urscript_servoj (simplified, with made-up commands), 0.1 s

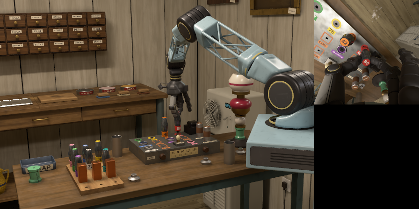R joints 30 60 -33 67 30 59 34, 635 -634 177, -1 -6 -100, -13 -99 6, 19, tips 0 -24 174, 30 97 176, 0 18 177, -30 95 176. Torso joints 563. Base. Camera 44 1346 669, 33 -92 -21, -94 -33 -3
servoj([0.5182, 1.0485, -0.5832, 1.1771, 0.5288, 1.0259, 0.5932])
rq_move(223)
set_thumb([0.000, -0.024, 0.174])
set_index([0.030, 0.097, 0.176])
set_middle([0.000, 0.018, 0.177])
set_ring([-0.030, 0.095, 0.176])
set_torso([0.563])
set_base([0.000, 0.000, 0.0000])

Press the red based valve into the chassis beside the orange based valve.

servoj([0.5174, 1.0482, -0.5829, 1.1791, 0.5291, 1.0241, 0.5932])
rq_move(248)
set_thumb([0.000, 0.016, 0.152])
set_middle([0.000, -0.040, 0.133])
set_base([0.000, 0.000, 0.0001])
